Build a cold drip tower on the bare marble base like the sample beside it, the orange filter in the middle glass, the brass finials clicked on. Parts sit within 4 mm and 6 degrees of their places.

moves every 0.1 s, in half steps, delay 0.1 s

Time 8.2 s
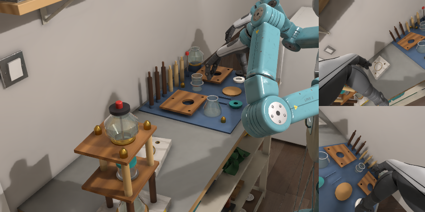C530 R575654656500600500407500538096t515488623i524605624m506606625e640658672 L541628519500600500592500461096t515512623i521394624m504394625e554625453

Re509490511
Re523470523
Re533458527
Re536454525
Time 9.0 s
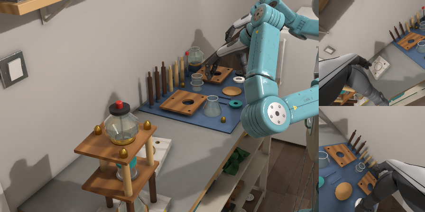C530 R575654656500600500407500538096t515488623i524605624m506606625e649647678 L541628519500600500592500461096t515512623i521394624m504394625e554626454

hold
R518508510 L510492497e506486491
R537520522e566494512 L521482492e511474487
R559532537500498500500 L534470487e515464486
R573538544500496500500 L540464485e518456484
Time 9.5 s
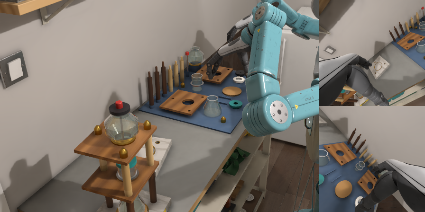C530 R580657659500600500407500538096t515488623i524605624m506606625e661646680 L544626518500600500592500461096t515512623i521394624m504394625e556621452

R571536541500496500500 L536468486e518462484
R560528534500496500500 L528474488e516470488
R550526528500496500500e607354468 L524478490e514474492
R558532535500496500500e590352448 L523478491e512476493
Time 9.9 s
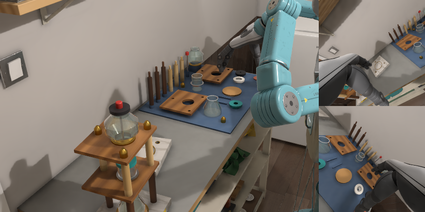C530 R595664668500600500406500535096t515488623i524605624m506606625e689623677 L551619515500600500592500461096t515512623i521394624m504394625e559614449

R576538548498496501500 L521480492e513480490
R589540554 L515488493
R590542556501498502500
R583548553500496500500
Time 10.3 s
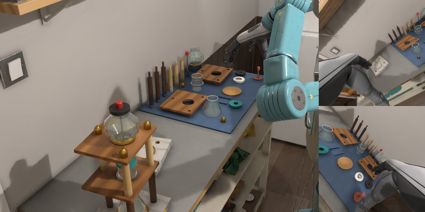C530 R611672677500600500405500532096t515488623i524605624m506606625e705602663 L555616514500600500592500461096t515512623i521394624m504394625e561611448

R575554546500496500500 L498500501
R555554532
R529546517
R510530505
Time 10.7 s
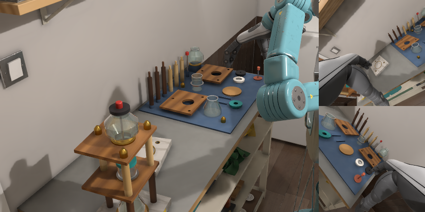C530 R625683686499600500405499531096t515488623i524605624m506606625e708601660 L555616514500600500592500461096t515512623i521394624m504394625e561611448

R503514501499498498500
hold
hold
hold
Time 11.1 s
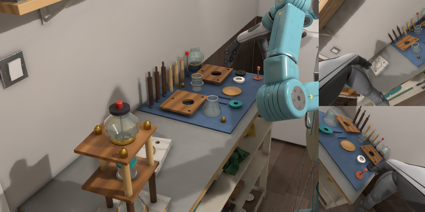C530 R626686686500600500404500530096t515488623i524605624m506606625e708602661 L555616514500600500592500461096t515512623i521394624m504394625e561611448

B502503502
B507511506
B513521512
B519531518
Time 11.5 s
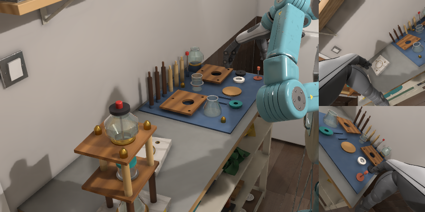C530 R621686684500600499404500528096t515488623i524605624m506606625e705602660 L553616511500600500593500462096t515512623i521394624m504394625e560611446

B524540522
B527547526
B530551529
B532554531
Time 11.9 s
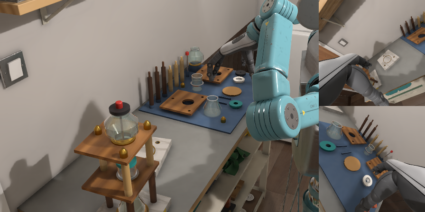C530 R594686667500600500402500521096t515488623i524605624m506606625e682602651 L538616490500600500595500469096t515512623i521394624m504394625e551611428

B532554531
B531553530
R500500500 B529549528
R500500500 B525543524
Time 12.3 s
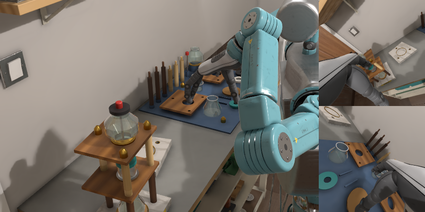C530 R556686641500600500401500511096t515488623i524605624m506606625e642602632 L520616458500600500598500479096t515512623i521394624m504394625e538611395

B521535520
B516526515
B510516510
B504506504
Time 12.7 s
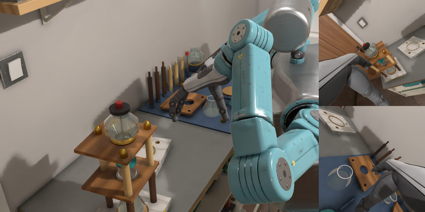C530 R541686627500600500400500506096t515488623i524605624m506606625e628602623 L512616443500600500599500484096t515512623i521394624m504394625e535611382

hold
hold
hold
hold
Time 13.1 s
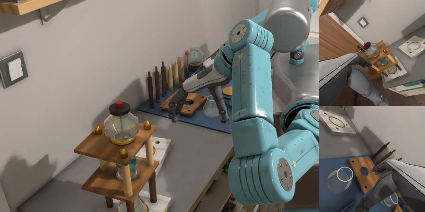C530 R540686627500600500400500506096t515488623i524605624m506606625e626602622 L513616443500600500599500484096t515512623i521394624m504394625e534611380

L500500500
hold
hold
hold
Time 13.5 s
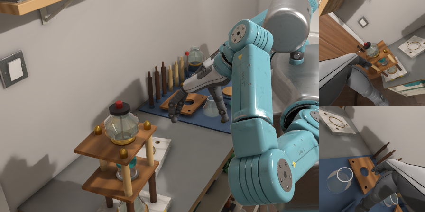C530 R540686627500600500400500506096t515488623i524605624m506606625e626602622 L513616443500600500599500484096t515512623i521394624m504394625e534611380

R511506510
R523512523500498500500
R539518542
R551524553500496500500
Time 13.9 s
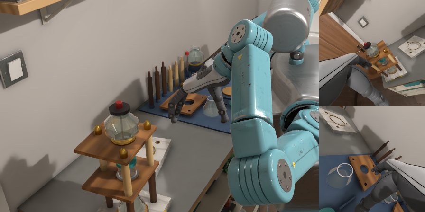C530 R543688630500600500400500505096t515488623i524605624m506606625e627602622 L512616443500600500599500484096t515512623i521394624m504394625e534611380

R559530560
R563532562500496500500
R566532563502496499500
R563534562502494499500
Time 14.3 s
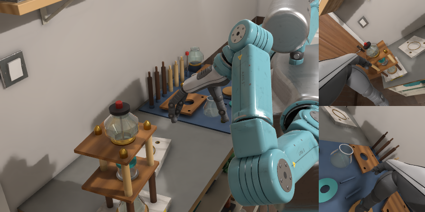C530 R556694643500600499400500503096t515488623i524605624m506606625e637611620 L512616443500600500599500484096t515512623i521394624m504394625e534611380

R554540554
R542544542502496499500
R525540527
R512532512
